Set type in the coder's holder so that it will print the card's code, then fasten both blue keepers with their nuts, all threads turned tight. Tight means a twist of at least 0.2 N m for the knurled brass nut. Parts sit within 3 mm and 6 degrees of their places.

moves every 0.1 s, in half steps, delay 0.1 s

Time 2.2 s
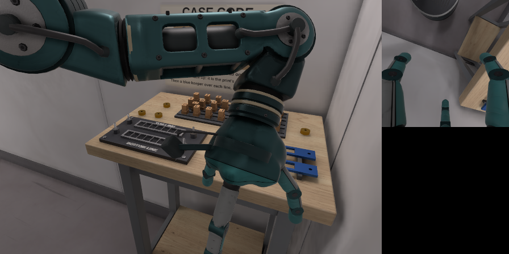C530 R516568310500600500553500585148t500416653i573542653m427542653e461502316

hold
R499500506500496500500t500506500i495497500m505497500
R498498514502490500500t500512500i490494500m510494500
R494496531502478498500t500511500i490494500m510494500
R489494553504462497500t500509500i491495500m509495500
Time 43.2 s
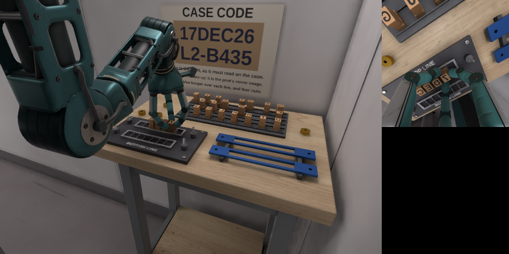C530 R485574394510599495511494401023t500480653i515509652m482511653e459533321

R502470500m499501499
R515466506502502500500
R533472510502504500500
R562484520502506500500
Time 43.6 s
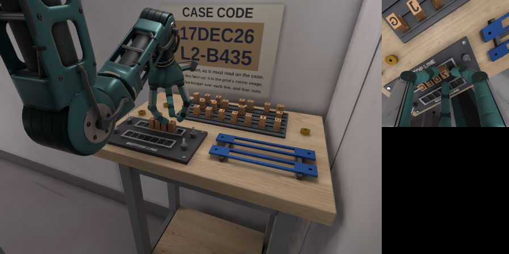C530 R487569395510599496510495401030t500476652i520511652m479512652e460533324

R589492528504508501500t500502500i498499500m502499500
R605498532506510501500t500502499i497498499m502499499
R609500532506510499500t500505498i493496497m507496497
R609500532506510497500t500499500i499500500m500500501
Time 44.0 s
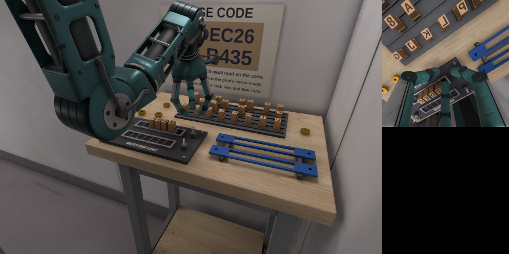C530 R506567401509600498504498400026t500478652i518510652m481511652e469532335

R608498534506510497500t500502500i497498499m503498499
R608498534506510497500t500504499i495497498m505497498
R608498534506510499500t500499501i501501501m500500501
R609500532506510499500t500501500i498499500m503498500
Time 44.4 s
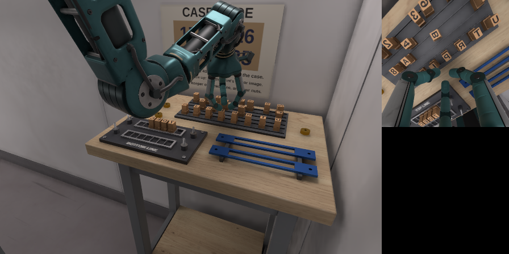C530 R530567409510600502497502400017t500482651i513507650m486508650e482527345

R609500532506510497500t500498501i505503502m496502502
R609500532506510497500t500499501
R606498534508510497500
R601500531508510497500i502501501
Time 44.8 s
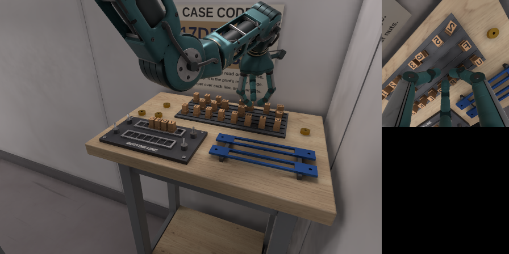C530 R553567416510599505489506401023t500480652i517510652m483510652e497517354

R593502528506510497500
R568504521
R541508513502504498500
R515510508
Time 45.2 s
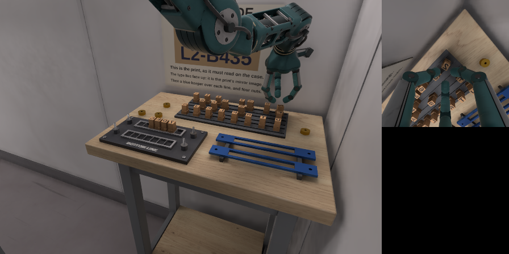C530 R570568421512599507484509402025t500479653i518510653m482510652e509506360

R503508504
hold
hold
hold
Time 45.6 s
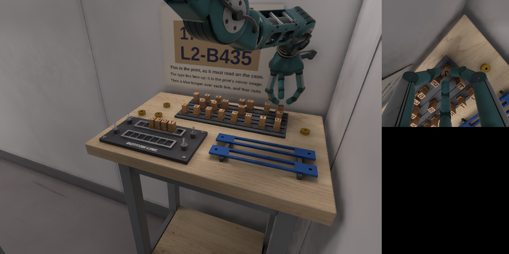C530 R572569422512599508483510402025t500479653i518510653m482510652e510505360

R500504500502500500500
R500508500
R498516500
R498522500
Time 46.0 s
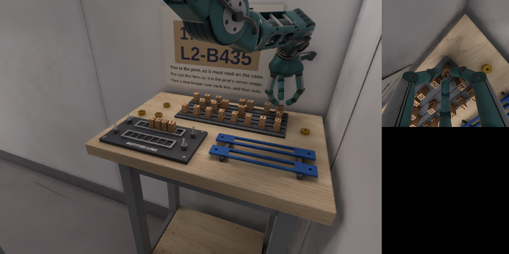C530 R572571422512599509483511402025t500479653i518510653m482510652e510505360

R500522500
R500518500t500503500i497498500m502499501
R500510500t500505500i495497500m505497501
Rt500505500m504498500
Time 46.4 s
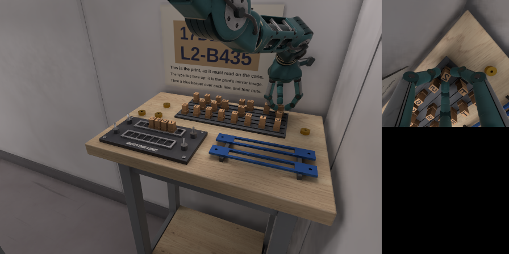C530 R572575422512599509483511402022t500481653i517510653m483510653e511504361

R500500500t500505500i500500499m501500500
Rt500505500i500500499m500500499
Rt500503499i493496497m507496497
Rt500505497i489493495m512493495
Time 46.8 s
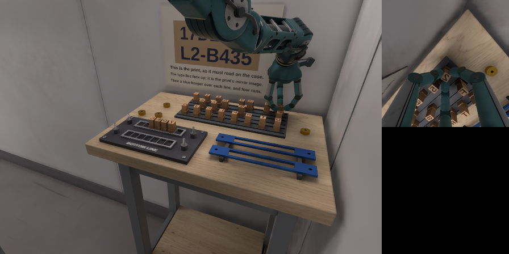C530 R572575422512599509483511402018t500486653i517510653m483510653e511503361

Rt500506495i486492493m515492493
hold
Rt500506497
Rt500505498i487493494
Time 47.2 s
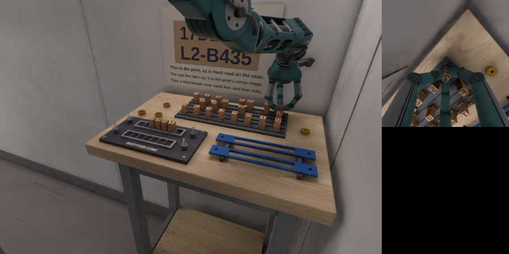C530 R571575422512599509483511402016t500487651i515509652m485509653e511503361

hold
hold
R500486500
R500470500
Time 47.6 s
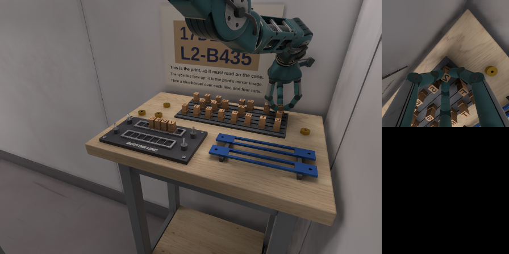C530 R572574422512599509483511402016t500487651i515509653m485509653e510504361

R496454499
R488446498500496500500
R461454493498486500500
R431474487498476500500
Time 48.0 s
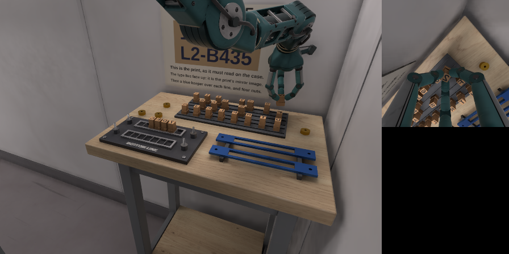C530 R568564421512599509487511401016t500487651i515509653m485509653e506509358

R407490484498468502500
R396498480498462502500
R392500480496458501500
R389502482496458501500
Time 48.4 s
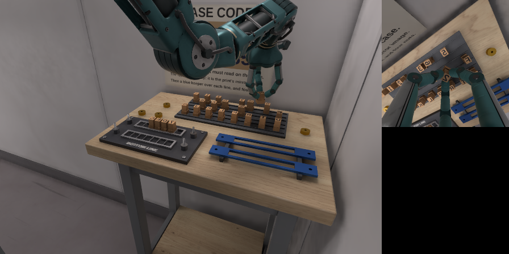C530 R547562417510599510513509401016t500487651i515509653m485509653e495519352

R389502482498460502500
R389502482498460502500
R390502480498458502500
R390502480498458502500
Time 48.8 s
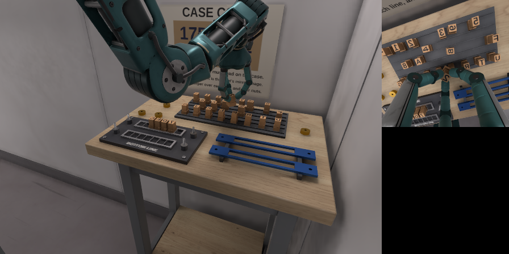C530 R524562413507599511542507409015t500488651i515509653m485509653e483526346

R389502482498460504500t500503499i487492493
R389502482496460503500
R389502482496460501500
R389502482498460502500
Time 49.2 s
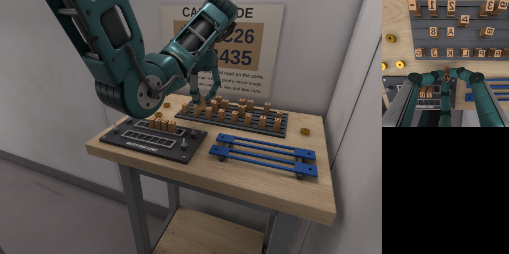C530 R500562409504599511566506425015t500488651i515509653m485509653e473530340

R391500482498460502500
R391500482498460502500
R395502482498460502500
R401502483498464502500i486492493
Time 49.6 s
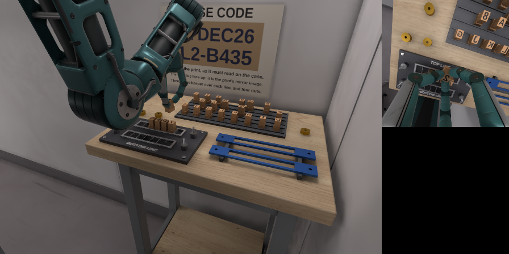C530 R477562404501600510585505448015t500488651i515509653m485509653e465532335

R427504488498474502500
R455504492498482502500
R480504497
R494504499t500502499
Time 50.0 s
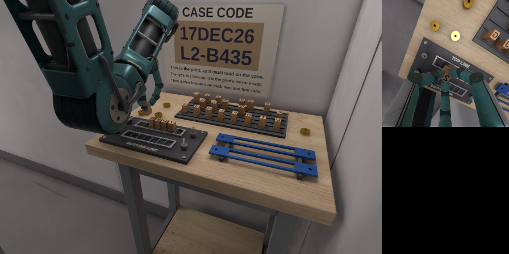C530 R466563402499600509592504460015t500488651i515509653m485509653e463533333

R500504500500500502500
hold
Rm514492493
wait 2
R500504502498500500500
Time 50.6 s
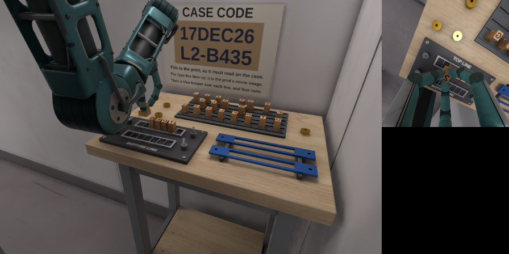C530 R466564402498600508592505460015t500488651i515509653m485509653e463533333

R500510502494500497500
R500522502492500497500
R498530502494500497500
R498536502496500498500m514492492
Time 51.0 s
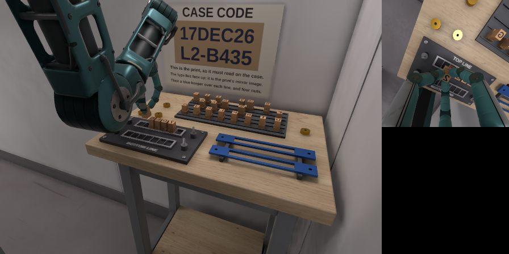C530 R466567403500600504592502460015t500488651i515509653m485509653e463532334

R500536500
R500526498i486492492
R500516498
hold
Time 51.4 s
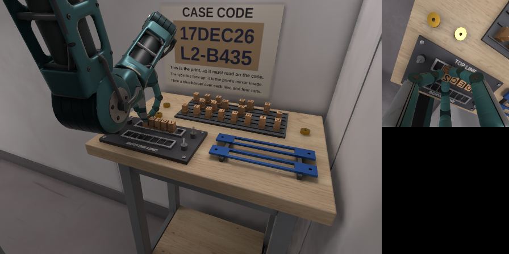C530 R466573403501600503592501460015t500488651i515509653m485509653e462533333

hold
hold
R500500500500502500500t500501500i492496497m507496497
Rt500501500i499500500m501500500
